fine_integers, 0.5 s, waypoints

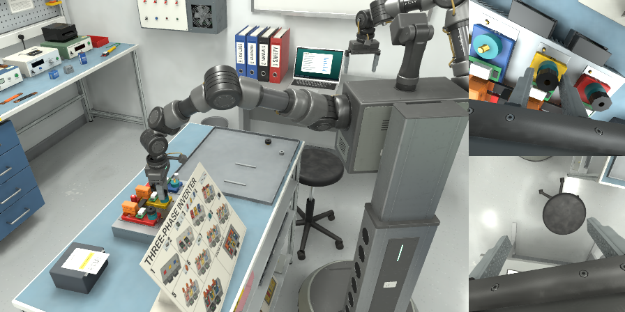R 456 -3 347, 0 0 -100, 0 100 0, 110. L -4 814 107, 1 -1 -100, -99 13 -1, 37. Base. Camera -1037 593 928, 83 -3 -55, -5 -100 -3
45650,-300,34748,4,-31405,13,11000,-423,81412,10664,-20646,23605,-203,3702,0,0,0

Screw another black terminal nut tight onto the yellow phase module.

45643,-307,34756,-3,-31408,14,11000,-457,81366,10680,-26001,17466,-157,2,-3,-4,0
